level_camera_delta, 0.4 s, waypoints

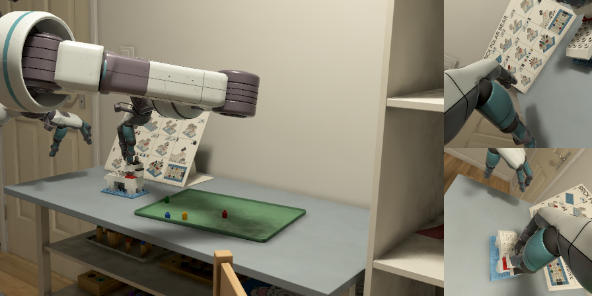R -309 429 1914, 0 100 -1, -49 1 87, 1, tips 22 43 153, 24 73 154, 9 56 78. L -540 425 2050, -11 88 47, -75 24 -62, 119, tips 22 14 152, 30 -130 154, 6 -130 154. Camera 567, 1 20 98, 100 -3 0

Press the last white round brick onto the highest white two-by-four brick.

R500504500498500499499t503512497i502489496m500500500 L500500500
